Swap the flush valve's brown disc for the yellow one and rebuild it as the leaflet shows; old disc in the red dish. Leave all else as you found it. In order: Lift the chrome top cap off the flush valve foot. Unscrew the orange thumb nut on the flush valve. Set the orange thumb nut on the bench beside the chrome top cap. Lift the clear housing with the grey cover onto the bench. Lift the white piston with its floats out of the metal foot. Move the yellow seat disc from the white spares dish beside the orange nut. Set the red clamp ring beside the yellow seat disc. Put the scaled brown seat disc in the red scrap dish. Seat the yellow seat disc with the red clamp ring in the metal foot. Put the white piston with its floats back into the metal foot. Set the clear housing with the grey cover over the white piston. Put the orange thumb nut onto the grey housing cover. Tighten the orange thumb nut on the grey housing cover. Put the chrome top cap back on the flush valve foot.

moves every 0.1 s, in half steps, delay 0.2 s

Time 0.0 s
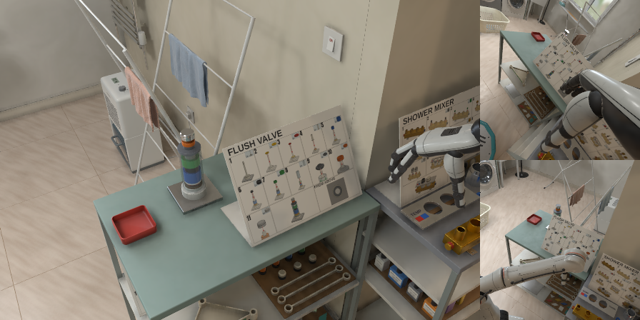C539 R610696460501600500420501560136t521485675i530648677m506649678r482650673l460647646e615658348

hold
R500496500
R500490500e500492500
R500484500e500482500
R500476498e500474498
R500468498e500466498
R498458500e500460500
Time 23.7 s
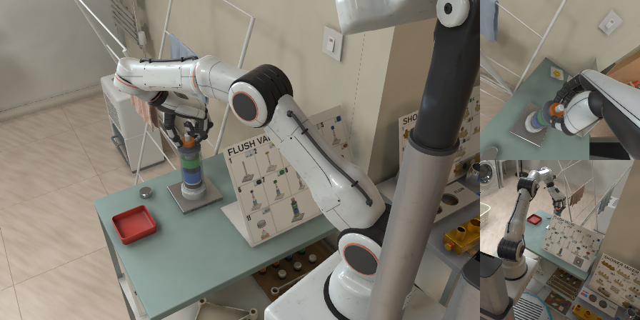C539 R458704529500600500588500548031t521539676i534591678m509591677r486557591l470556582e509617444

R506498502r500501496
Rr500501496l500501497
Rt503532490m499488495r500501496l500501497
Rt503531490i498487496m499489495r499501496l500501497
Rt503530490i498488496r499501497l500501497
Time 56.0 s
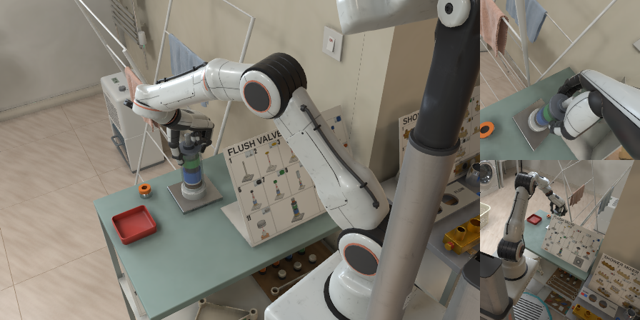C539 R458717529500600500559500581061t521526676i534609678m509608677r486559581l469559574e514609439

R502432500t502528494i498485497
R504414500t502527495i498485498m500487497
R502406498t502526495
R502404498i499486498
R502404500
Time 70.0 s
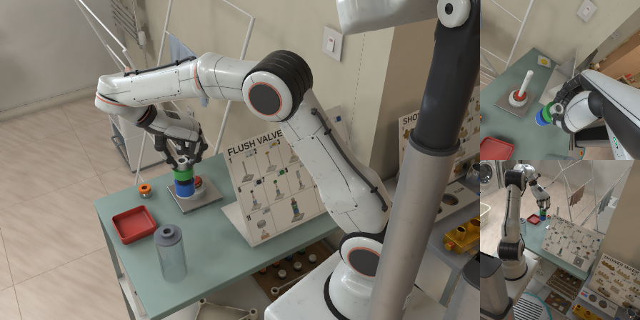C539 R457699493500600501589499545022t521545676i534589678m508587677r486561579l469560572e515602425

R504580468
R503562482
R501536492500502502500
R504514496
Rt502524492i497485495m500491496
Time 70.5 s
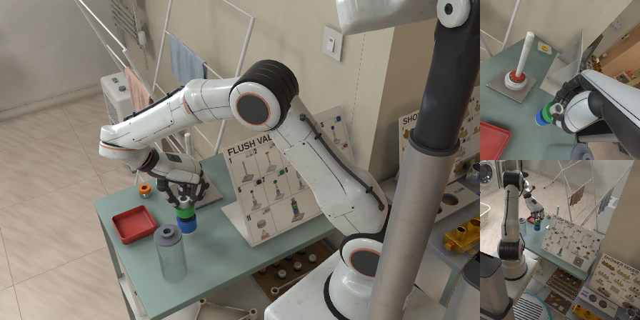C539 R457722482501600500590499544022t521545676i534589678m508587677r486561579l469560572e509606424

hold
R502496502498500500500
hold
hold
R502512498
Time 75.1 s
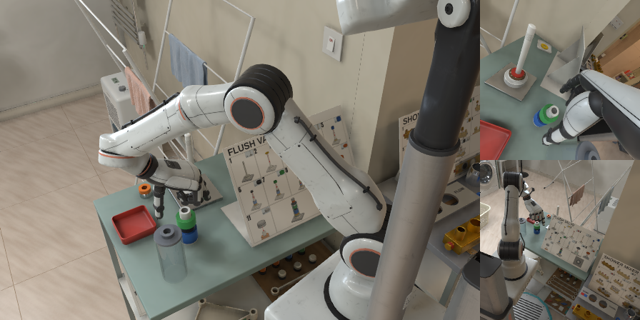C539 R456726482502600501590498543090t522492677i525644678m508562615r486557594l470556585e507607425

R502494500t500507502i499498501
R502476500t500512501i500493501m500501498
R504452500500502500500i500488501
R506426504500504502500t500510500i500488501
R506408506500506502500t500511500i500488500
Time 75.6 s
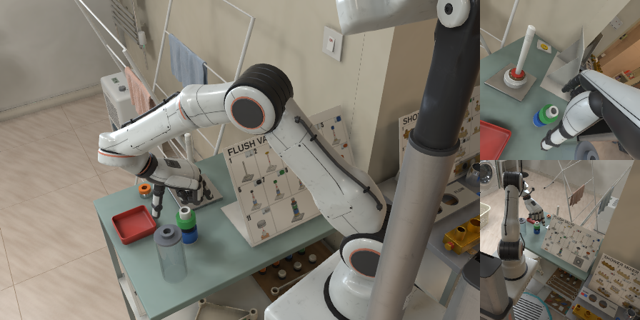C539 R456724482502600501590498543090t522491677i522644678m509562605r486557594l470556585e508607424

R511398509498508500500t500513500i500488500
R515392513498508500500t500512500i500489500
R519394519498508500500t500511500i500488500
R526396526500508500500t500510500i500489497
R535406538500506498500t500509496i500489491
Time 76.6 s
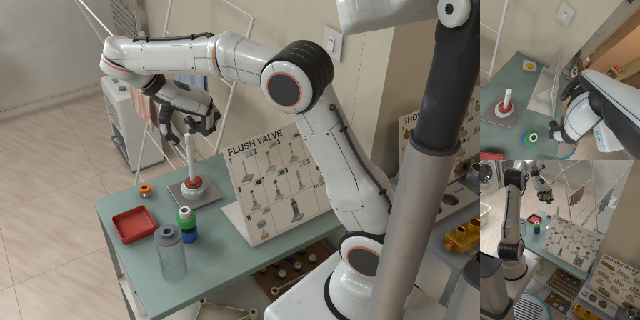C539 R468675495500600500595500531034t522526668i523602660m509562605r486557594l470556585e524596424

R574518583500506500500t502511495i501495500
R570530577502508500500t502510497i501496500
R570540577502508498500t501507499i500497500
R567546573502506500500t500502500
R565552572502506500500t500501500
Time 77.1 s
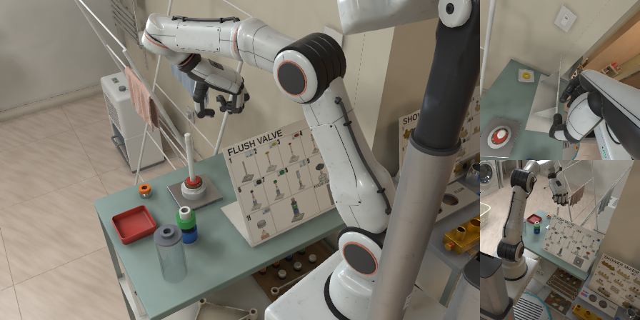C539 R487676516499600499597501525017t524539655i525591656m509562605r486557594l470556585e529596432

R563554570502508500500t500502500
R563558570502508500500t500500499i500498499
R561558568504506500500t501505498i501493498m500500497r500501497l500500497
R559560566504506502500t500501500i500499500m499500500r500501500l501500500
R559562566502508502500t501506499i501496499m500500498r500500498l500500498
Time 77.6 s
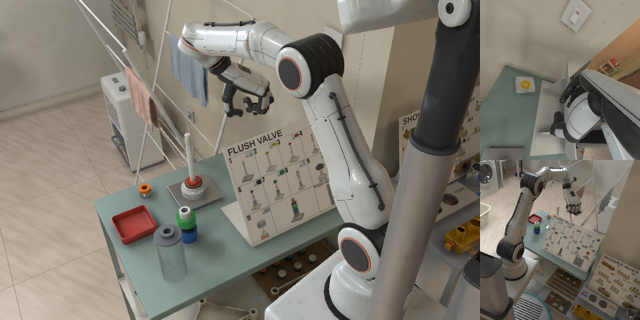C539 R505691536499600498598501518012t524542654i525590656m509562605r486557594l470556585e531602443

R561566568502508500500t500499501i500503501m500500502r500500502l500500502
R557566564504506500500
R554570560504506502500i499503501
R552574558502506502500
R550578557502508502500
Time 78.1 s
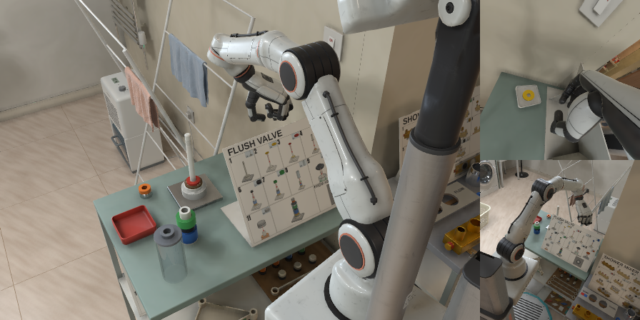C539 R521708554498600499599502512009t525545654i525588656m509562605r486557594l470555584e533612458

R548580555502508500500
R546586551504506500500
R539590543504506502500
R530592534504506502500
R522588527504506500500
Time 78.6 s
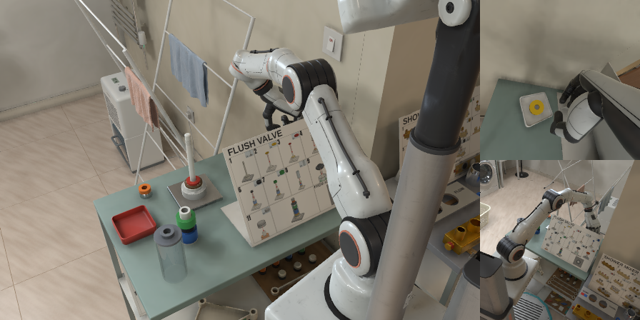C539 R534730570498600498600502505011t525544654i525589656m509562605r486557594l470556585e536629472

R513576515502506500500
R504556506
R500528500
hold
hold
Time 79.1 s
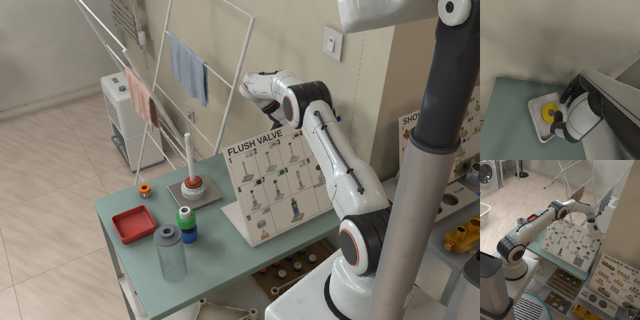C539 R540752576497600499600503500011t525544654i525589656m509562605r486557594l470556585e537646480

hold
hold
R500498498
hold
R498498496
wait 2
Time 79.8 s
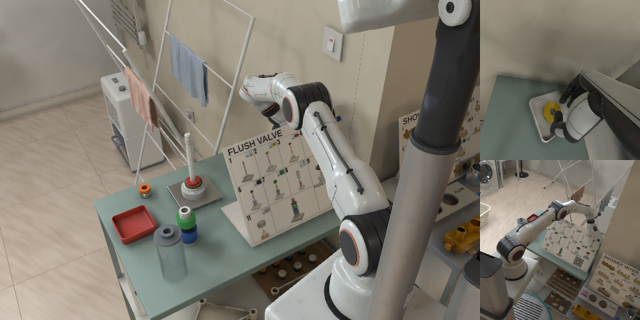C539 R540753576497600500600503500011t525544654i525589656m509562605r486557594l470556585e537647480

hold
R514506501500494502500
R524514504500488500500
R522522504500488500500
R510524501502490500500
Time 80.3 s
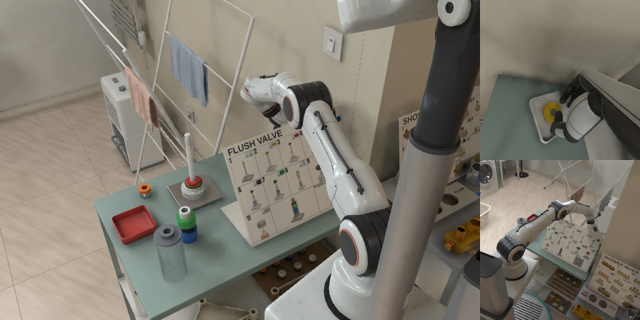C539 R541754576496600499600504503011t525544654i525589656m509562605r486557594l470556585e537646480

R504522498
R502514498
hold
hold
hold
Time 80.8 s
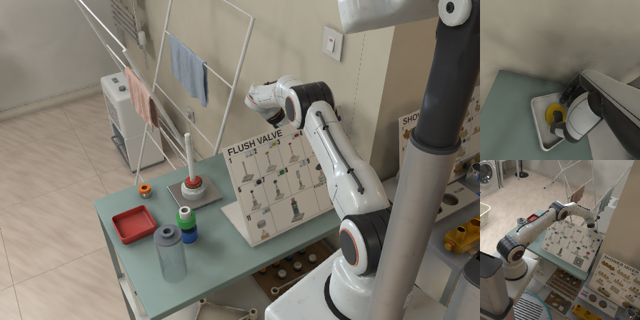C539 R543760577497600500600503509010t525544654i525589656m509562605r486557594l470556585e538647481

Rt500506500i501496500
R500500498
Ri500495500
Rt500498500i500495500
Rt500498500i500499500
Rt500501499i500498499m500500498r500500498l500500498
Rt501505498i501497498m500499495r500500496l501500496
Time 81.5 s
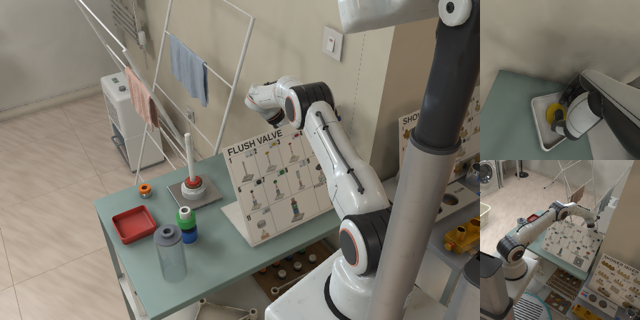C539 R543760577497600500600503509004t524548655i525585657m509562605r486557594l470556585e538647481

Ri500496498r500500496l501501496
Rm500500495r500500496l501501496
Rt500503500i500498500m500500495r500500496l501501496
Rt500503499r500500496
Rm500500496r500501496l500501497
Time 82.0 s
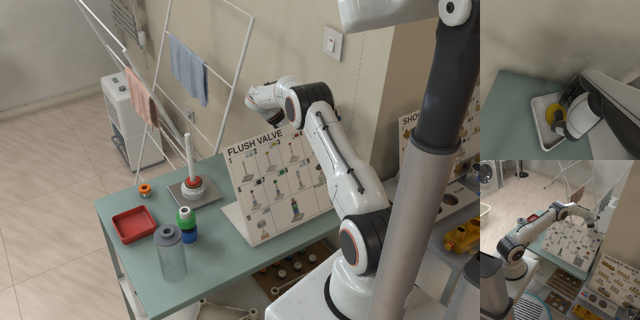C539 R543760577497600500600503509003t525548654i526583656m509561600r486557590l470556580e538647481

Rm500501497
hold
Rm500501499r499502498
R502490498
R502470498500498500500
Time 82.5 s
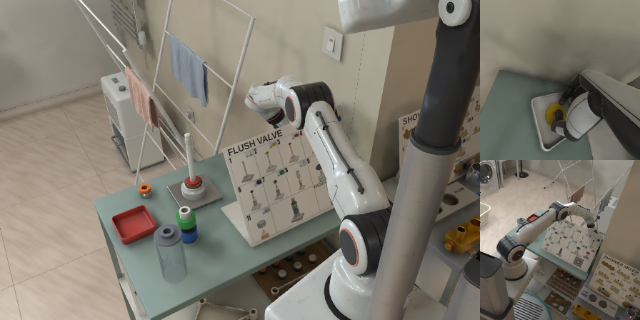C539 R543760577497600500600503509004t524548655i525583656m509562594r486558584l470558576e538647481

R500442498500496500500
R496416496500492500500t500504499i500497499
R490400495500488500500m500501499l500500499
R485394491500488500500t501505498i501496498m500501498r500501498l500501498
R477390490498486500500t501506498i501495498m500501497r500501497l500501498
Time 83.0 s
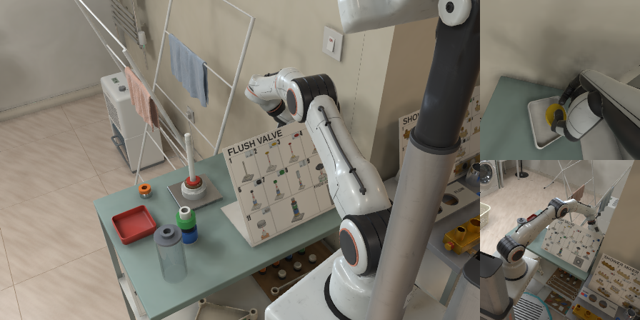C539 R543749577497600500599503512003t524548654i525583656m509562593r486560583l470558576e539639478

R469392486498486500500t501506497i501494497r500501497l500501498
R461394485498486500500t501507497i501493497m500500498
R455398481498486500500
R444404478500488500500l501500499
R436410474500488500500
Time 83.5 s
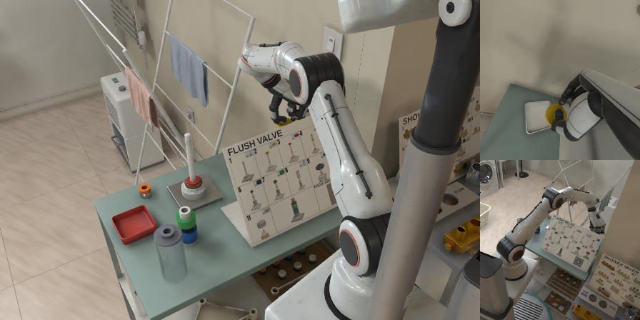C539 R536720574496600499597504525004t524549655i525583657m509564590r486561580l469559573e539622468

R428420473498486500500
R420426472498486500500
R416434468498486500500
R411440466498486500500
R405446463500486500500
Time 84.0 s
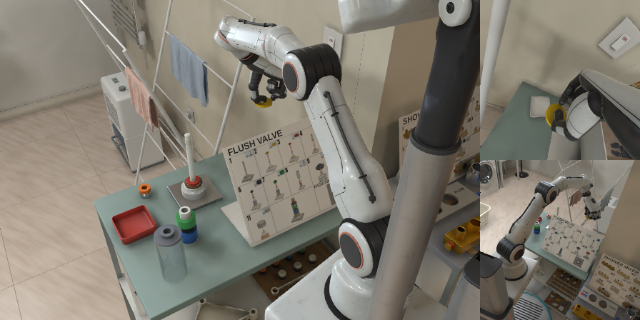C539 R518697568497600499593503537004t524549655i525583657m509563589r486561580l469559572e534614459

R403454463500486500500
R401460463498486502500
R401468463498486502500
R399476463498486502500
R397482461500486502500
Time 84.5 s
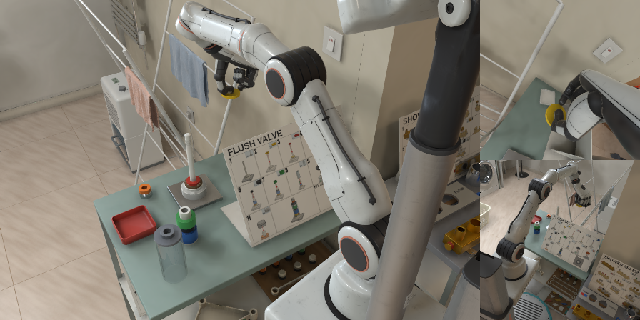C539 R492683559498600498587503549004t524549655i525583657m509563589r486561580l469559572e525613454

R397492463500486502500
R399502463498486500500
R399518463498486500500
R403534465500486502500
R409552466500486502500
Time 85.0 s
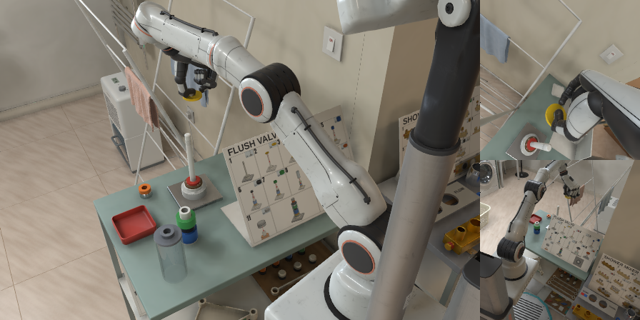C539 R463679550498600497580503560004t524549655i525583657m509563589r486561580l469559572e512622452

R420568472500486502500
R432582477500486502500
R442592480500486504500
R455600485500486504500
R465604490500486502500
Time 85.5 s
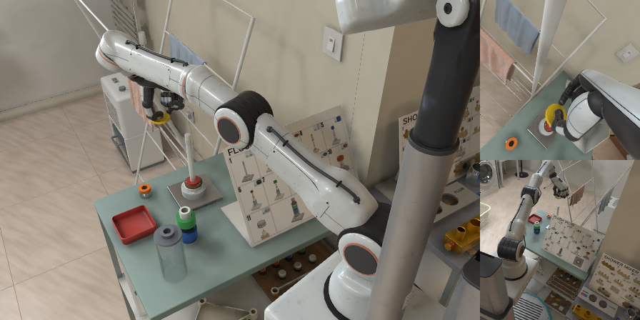C539 R439694541499600496572503570004t524549655i525583657m509563589r486561580l469559572e499637451

R475608494500486502500
R482610495500486504500
R488610497500488504500
R494606498502488502500
R498588500502488502500
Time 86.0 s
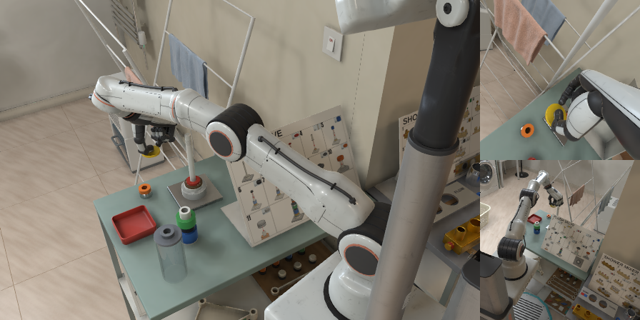C539 R430723538500600495562504579004t524549655i525583657m509563589r486561580l469559572e495643450

R500570500500492504500
R502546500500494504500
hold
R504500502502500502500
hold
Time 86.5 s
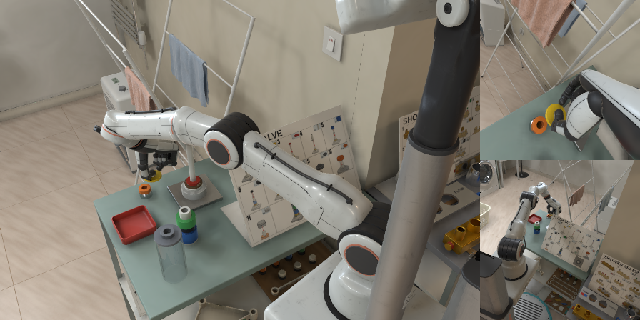C539 R428746538499600495554504584004t524549655i525583657m509563589r486561580l469559572e494648450

R504500500t501505498i501496498m500501499
Rt500503499i500497499m500500501l500500501
Rm500500502r500500502l501499502
Rt500503498m500499503r500499502
Rm500499503r500499502l501499502
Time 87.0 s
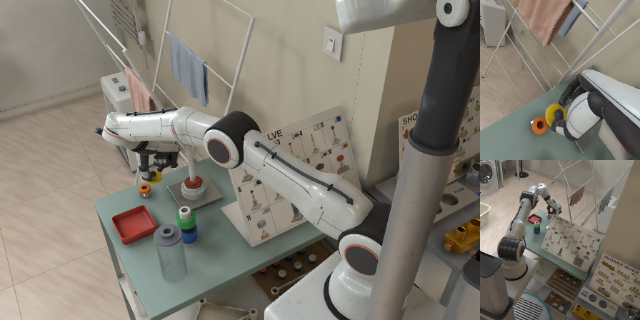C539 R428746538499600496554504584004t524549655i525583657m509564590r486561580l469559573e494648450

hold
hold
R504498502
hold
R504498500
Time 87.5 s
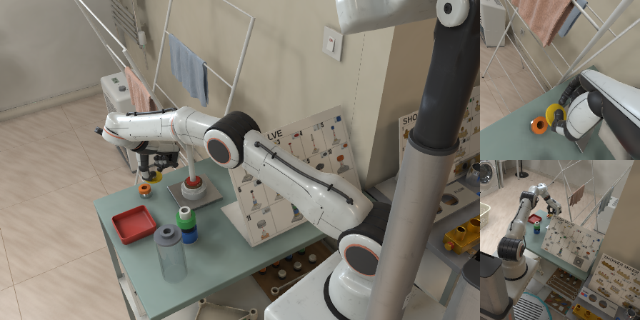C539 R428746538499600496554504584003t524549655i525583657m509563593r486560582l469558575e494648450

hold
hold
R489498493502500498500
R475502484504500496500
R464512478506500494500i501497498r500500501
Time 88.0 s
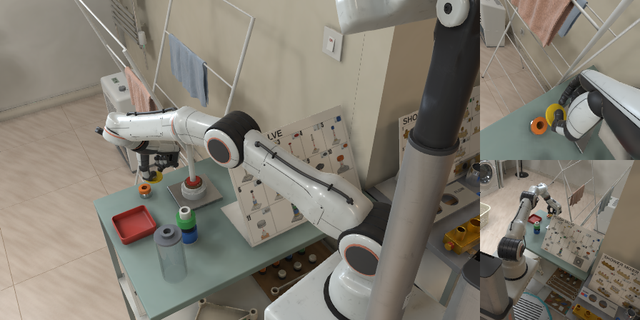C539 R428746538499600496554504584003t524549655i525583657m509563593r486560582l469558575e494647450

R467518480505500492500t501504498i501496498r499500500
R479520485504500494500t501505498m500501498r499501498l500501499
R494518494504500498500t501506498i501495498m500501497l500501498
R502514498i501494497r500501497
R502510500t500504498i500496498r500501498
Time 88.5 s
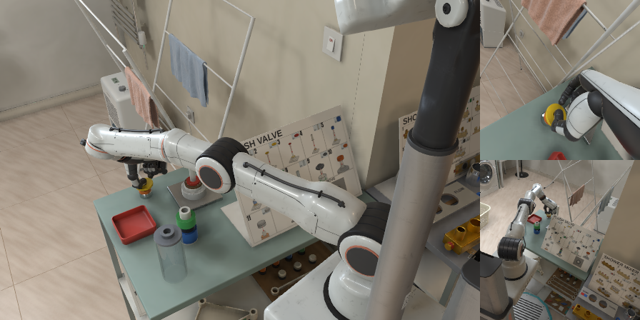C539 R421750534505600500554497584004t524549655i526583657m509563592r485560582l469558574e488663448

R502506500t500503498i500497498m500500501r500501500l501500500
Rm500500502r500500502l501500501
Rr500499502l501499502
Rm500499502r500499502
Rt500502499i500498499
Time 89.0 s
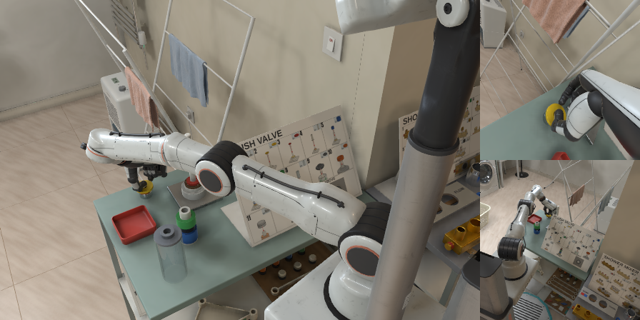C539 R420752534505600501554497584004t524549654i525583657m509564592r486561581l469559574e488665447

Rt500501500i500499500m500500499r500500499l500501499
R504496500t500499500i500501500m500501499r500501499
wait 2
Ri500501500m500499505r500498504l500499502
Ri500501500m500499508r500498506l502496505
R502494498t500498500i499503500m500499510r500500506l501497505
